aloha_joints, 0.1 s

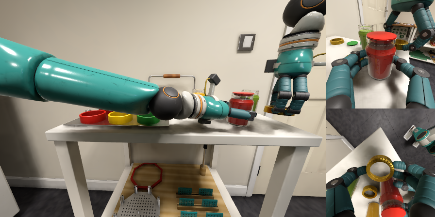R joints 105 122 -84 131 102 -75 -93, 348 -409 846, 0 1 -100, -59 81 0, 50, tips 0 -36 136, 12 31 131, -12 31 131. L joints 105 17 -89 88 131 9 35, 402 -338 841, 2 -99 -16, -100 -2 -1, 51, tips 0 33 145, 12 -35 147, -12 -34 147. Torso joints 356. Base. Camera 180 -30 927, 92 -31 -25, -32 -95 0
[1.825, 0.293, -1.550, 1.527, 2.278, 0.156, 0.617, 0.40, 0.000, 0.033, 0.145, 0.012, -0.035, 0.147, -0.012, -0.034, 0.147, 1.841, 2.126, -1.458, 2.293, 1.775, -1.307, -1.631, 0.40, 0.000, -0.036, 0.136, 0.012, 0.031, 0.131, -0.012, 0.031, 0.131, 0.356, 0.000, 0.000, 0.000]

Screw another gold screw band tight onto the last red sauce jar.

[1.822, 0.294, -1.548, 1.527, 2.276, 0.155, 0.617, 0.28, 0.000, -0.007, 0.126, 0.012, 0.001, 0.135, -0.012, 0.001, 0.135, 1.906, 2.110, -1.345, 2.266, 1.871, -1.450, -1.793, 0.28, 0.000, -0.024, 0.132, 0.012, 0.024, 0.129, -0.012, 0.023, 0.128, 0.356, 0.000, 0.000, 0.000]
